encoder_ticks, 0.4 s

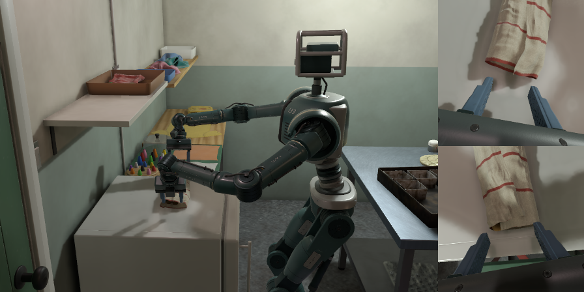R joints 77 19 -75 47 -81 82 105, 604 -103 72, -7 44 -89, 99 16 0, 69. L joints 60 42 -57 73 91 -79 -59, 561 219 60, 7 -49 -87, -99 -15 0, 56. Torso joints 407. Base. Camera 203 1672 773, 12 -94 -32, -99 -12 0
2921,2266,1195,2587,1130,2975,3245,69,2735,2528,1403,2884,3084,1147,1381,56,407,0,0,2048

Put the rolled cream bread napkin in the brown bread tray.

2966,2221,1148,2628,1076,2990,3350,86,2735,2528,1403,2883,3084,1147,1380,56,407,0,0,2048
